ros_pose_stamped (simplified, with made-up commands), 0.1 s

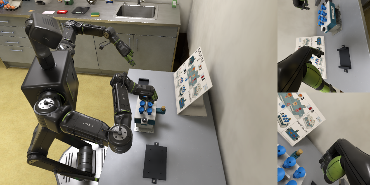R 505 -104 219, 36 -22 -91, 93 -1 37, 0, tips 21 44 80, 18 47 124, 6 43 75, -10 40 66, -22 38 60. L 430 328 201, 50 18 -85, -34 94 0, 96, tips 15 12 123, 23 -106 124, 7 -106 125, -10 -40 66, -21 -39 59. Base. Camera 333 -746 938, 11 71 -70, 99 -14 1
right_pose: {position: {x: 0.5051, y: -0.1041, z: 0.2187}, orientation: {x: 0.709, y: 0.672, z: 0.057, w: 0.207}}
right_gripper: {position: 0.0000}
right_thumb: {thumb_x: 0.0213, thumb_y: 0.0442, thumb_z: 0.0801}
right_index: {index_x: 0.0176, index_y: 0.0469, index_z: 0.1243}
right_middle: {middle_x: 0.0058, middle_y: 0.0431, middle_z: 0.0746}
right_ring: {ring_x: -0.0102, ring_y: 0.0401, ring_z: 0.0660}
right_little: {little_x: -0.0223, little_y: 0.0384, little_z: 0.0600}
left_pose: {position: {x: 0.4299, y: 0.3280, z: 0.2005}, orientation: {x: -0.165, y: 0.947, z: 0.046, w: 0.271}}
left_gripper: {position: 0.0960}
left_thumb: {thumb_x: 0.0147, thumb_y: 0.0121, thumb_z: 0.1229}
left_index: {index_x: 0.0235, index_y: -0.1061, index_z: 0.1242}
left_middle: {middle_x: 0.0067, middle_y: -0.1057, middle_z: 0.1254}
left_ring: {ring_x: -0.0100, ring_y: -0.0401, ring_z: 0.0659}
left_little: {little_x: -0.0212, little_y: -0.0390, little_z: 0.0595}
base: {forward: 0.0000, left: 0.0000, turn_left: 0.000}

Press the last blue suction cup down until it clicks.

right_pose: {position: {x: 0.4979, y: -0.1484, z: 0.2338}, orientation: {x: 0.709, y: 0.671, z: 0.056, w: 0.208}}
right_thumb: {thumb_x: 0.0207, thumb_y: 0.0446, thumb_z: 0.0799}
right_index: {index_x: 0.0175, index_y: 0.0478, index_z: 0.1248}
right_middle: {middle_x: 0.0058, middle_y: 0.0431, middle_z: 0.0745}
right_ring: {ring_x: -0.0102, ring_y: 0.0401, ring_z: 0.0659}
right_little: {little_x: -0.0226, little_y: 0.0384, little_z: 0.0602}
left_pose: {position: {x: 0.4297, y: 0.3287, z: 0.2003}, orientation: {x: -0.165, y: 0.947, z: 0.046, w: 0.270}}
left_thumb: {thumb_x: 0.0149, thumb_y: 0.0119, thumb_z: 0.1237}
left_index: {index_x: 0.0235, index_y: -0.1054, index_z: 0.1246}
left_middle: {middle_x: 0.0066, middle_y: -0.1060, middle_z: 0.1254}
left_ring: {ring_x: -0.0100, ring_y: -0.0402, ring_z: 0.0658}
left_little: {little_x: -0.0214, little_y: -0.0395, little_z: 0.0591}
base: {forward: 0.0000, left: 0.0001, turn_left: 0.000}
